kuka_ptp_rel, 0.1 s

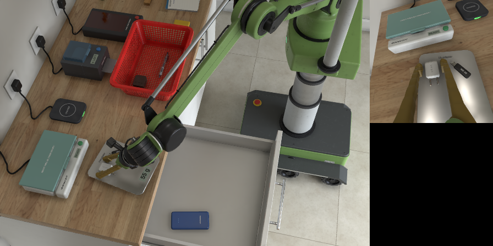R joints -59 67 116 -38 72 -112, 719 823 952, 66 -4 -75, -5 -100 0, 50. Torso joints 333. Camera 221 1498 2404, 15 -53 -84, -97 -23 -3

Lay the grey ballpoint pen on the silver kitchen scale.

PTP_REL {A1 -0.14, A2 -1.45, A3 -0.14, A4 0.03, A5 -0.58, A6 -0.02}
